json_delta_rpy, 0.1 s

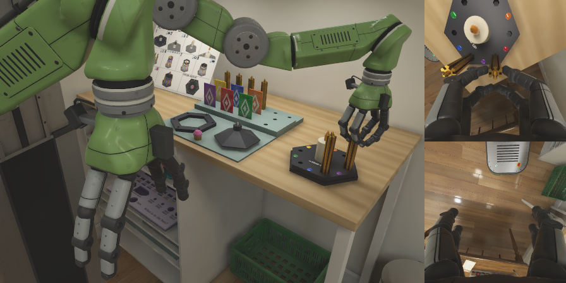R 363 -140 225, 0 0 -100, 0 100 0, 126, tips 18 -74 147, 18 74 147, -18 74 147, -18 -74 147. L 586 450 123, -1 1 -100, 73 68 0, 20, tips 19 18 145, 18 -18 145, -18 -8 142, -18 8 142. Base. Camera 586 -384 501, -40 79 -46, 89 45 1

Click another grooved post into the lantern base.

{"left": {"position": {"x": -0.2, "y": -0.1, "z": 12.2}, "thumb": {"thumb_x": 0.0, "thumb_y": -1.1, "thumb_z": -0.5}}}
